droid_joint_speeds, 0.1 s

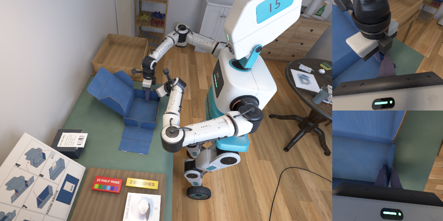R joints 97 25 -107 89 97 -76 64, 492 -106 25, 0 0 -100, -4 -100 0, 16. L joints 80 23 -89 119 45 -61 64, 446 -100 99, 45 -56 -70, -68 -72 14, 0. Torso joints 349. Base. Camera 398 709 826, -3 -67 -74, -99 -8 11

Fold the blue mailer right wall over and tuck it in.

[0.00, 0.00, 0.00, 0.00, 0.00, 0.00, 0.00, 0.88, -0.09, -0.04, -0.04, 0.00, -0.17, -0.06, 0.12, 1.00, 0.000, 0.000, 0.000, 0.00]
